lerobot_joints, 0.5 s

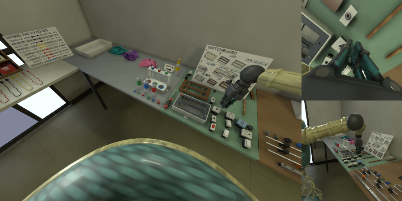R joints 122 58 51 116 -80 -73 -141, 654 -311 78, 0 0 -100, 21 -98 0, 8. Torso joints 578. Base. Camera 123 23 601, 60 20 -77, 31 -95 0
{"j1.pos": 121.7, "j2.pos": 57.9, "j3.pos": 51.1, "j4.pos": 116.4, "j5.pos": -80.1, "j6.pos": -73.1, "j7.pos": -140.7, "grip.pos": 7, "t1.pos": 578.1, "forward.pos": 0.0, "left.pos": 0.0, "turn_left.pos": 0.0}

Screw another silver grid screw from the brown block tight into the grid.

{"j1.pos": 119.8, "j2.pos": 50.6, "j3.pos": 54.7, "j4.pos": 120.2, "j5.pos": -78.8, "j6.pos": -71.3, "j7.pos": -152.8, "grip.pos": 0, "t1.pos": 577.6, "forward.pos": 0.0, "left.pos": 0.0, "turn_left.pos": 0.0}
